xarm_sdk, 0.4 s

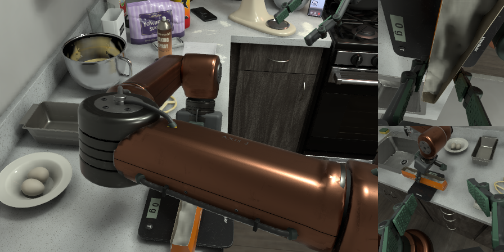R 509 -123 387, 20 80 -57, 98 -18 8, 96. L 465 209 102, -33 34 -88, -77 -64 4, 47. Camera 53 567 739, 60 -49 -64, -63 -78 1
right.set_servo_cartesian([509.0, -123.0, 386.9, 171.7, -54.7, 86.2])
right.set_gripper_position(591)
left.set_servo_cartesian([464.6, 209.5, 101.9, 177.2, 28.4, -51.8])
left.set_gripper_position(289)

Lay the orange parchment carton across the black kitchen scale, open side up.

right.set_servo_cartesian([508.8, -122.7, 386.8, 171.7, -54.7, 86.2])
left.set_servo_cartesian([462.8, 211.3, 60.3, 179.9, 34.0, -46.8])
left.set_gripper_position(268)
